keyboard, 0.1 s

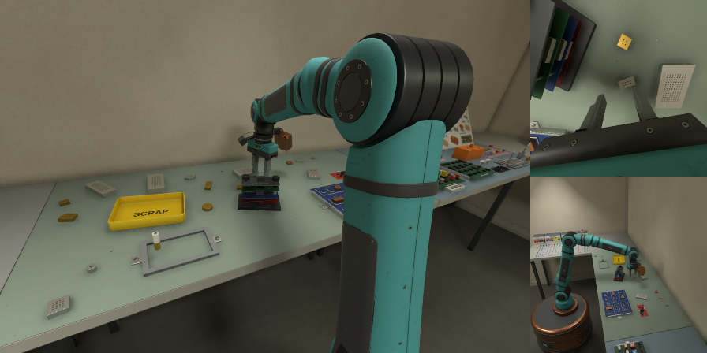R 13 380 813, 1 100 -1, -73 1 68, 46. Base. Camera 436, 4 44 90, 100 -8 0

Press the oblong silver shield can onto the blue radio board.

> a1 f5 w1
